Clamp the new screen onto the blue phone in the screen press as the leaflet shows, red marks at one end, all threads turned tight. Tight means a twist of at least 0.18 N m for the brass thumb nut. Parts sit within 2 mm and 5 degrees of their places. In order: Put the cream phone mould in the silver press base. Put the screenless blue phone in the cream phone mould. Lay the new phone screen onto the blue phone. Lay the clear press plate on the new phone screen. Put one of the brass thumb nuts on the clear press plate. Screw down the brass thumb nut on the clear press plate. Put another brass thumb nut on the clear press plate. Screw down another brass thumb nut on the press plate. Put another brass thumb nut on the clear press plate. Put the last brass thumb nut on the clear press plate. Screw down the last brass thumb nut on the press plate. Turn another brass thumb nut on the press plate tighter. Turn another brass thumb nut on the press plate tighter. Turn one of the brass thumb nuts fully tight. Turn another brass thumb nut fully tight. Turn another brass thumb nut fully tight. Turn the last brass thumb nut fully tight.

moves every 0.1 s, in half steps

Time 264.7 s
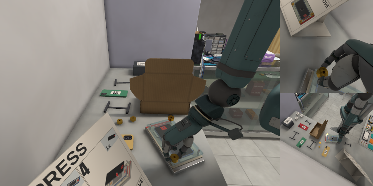C528 R527597334500600500401500485009t510530624i519563625m506544570e578459345

Rt504500500i497500500
Rt502497500i498503500
Rt501496500i500504500
Rt497497500i503502500
Rt491500500i509500500
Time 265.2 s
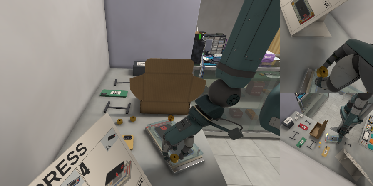C528 R527597334500600500401500485015t515526624i516567625m506544570e578459345

Rt486504500i513496500
Rt487507500i513493500
Rt493508499i507492499
Rt502510499i500490498
Rt508512499i494488497
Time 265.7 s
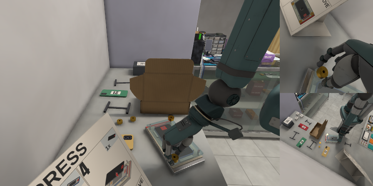C528 R527597334500600500401500485002t501534624i530559625m506544570e578459346

Rt509511499i493488497
Rt510507499i494491497
Ri494492497
Rt511506498i494492496
Rt511507498i494492496
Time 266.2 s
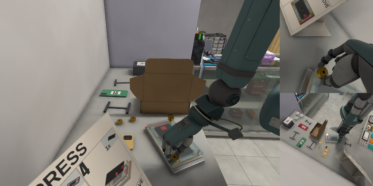C528 R527597334500600500401500485003t504533624i526560626m506544570e578459345

Rt512508497i494491496
Rt512509497i494490496
Rt511510497i495489496
Rt510512497i496488496
Ri498488496
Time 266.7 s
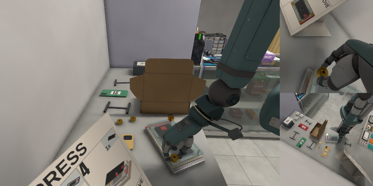C528 R527597334500600500401500485009t513529624i517564625m506544570e578459345

Rt503508497i499492497
Rt501500499i500499499
Rt500495500i500504500
hold
hold
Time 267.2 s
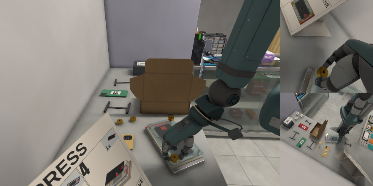C528 R527597334500600500401500485015t515526624i516567625m506544570e578459346

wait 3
Rm500500502
Rt500501500m500499504
hold
Rt500496500i500505500m500500502
hold
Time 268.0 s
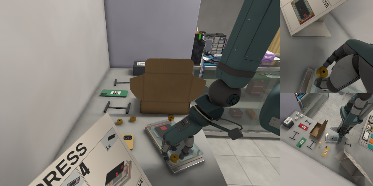C528 R527597334500600500401500485018t515523624i515570625m507543574e578459346

hold
hold
R500492500
R500478500
R502466501
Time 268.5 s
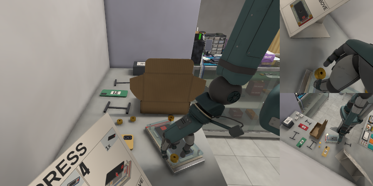C528 R527594334500600500401500485022t515521624i515573625m507543574e579458346

R502462501
R502468501
hold
R500496500
hold
